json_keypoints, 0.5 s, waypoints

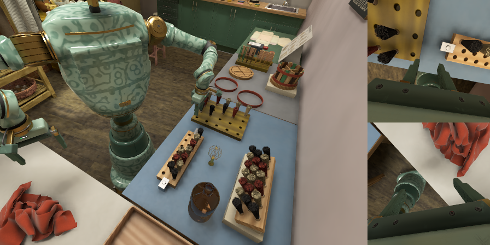R 312 -341 207, 1 0 -100, 0 -100 0, 110. L 357 314 128, 1 0 -100, 44 -90 0, 42. Base. Camera 827 -158 710, -54 44 -72, 57 82 6
{"right": {"points": [311.7, -341.6, 326.5, 312.4, -276.1, 206.8, 312.4, -406.1, 206.3]}, "left": {"points": [355.4, 313.5, 247.8, 370.8, 286.1, 127.8, 343.3, 342.0, 127.7]}, "base": [0.0, 0.0, 0.000]}

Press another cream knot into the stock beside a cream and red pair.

{"right": {"points": [311.6, -341.5, 326.7, 312.3, -276.1, 206.8, 312.3, -406.1, 206.5]}, "left": {"points": [253.3, 476.2, 241.5, 267.7, 448.5, 121.6, 240.2, 504.3, 121.5]}, "base": [0.1, 0.0, 0.000]}
